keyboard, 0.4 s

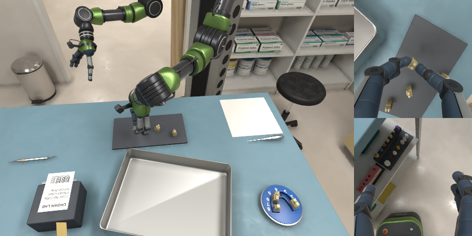R -427 663 873, -33 87 -36, -71 1 70, 126, tips 0 -75 146, 12 74 147, -12 74 147. L -121 627 512, -17 98 -6, -48 -3 88, 16, tips 0 12 146, 12 -12 147, -12 -29 147. Base. Camera 703, 2 75 66, 100 -3 0

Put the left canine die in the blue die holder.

L> d22 r25 s15 k3 q14 j3 x14
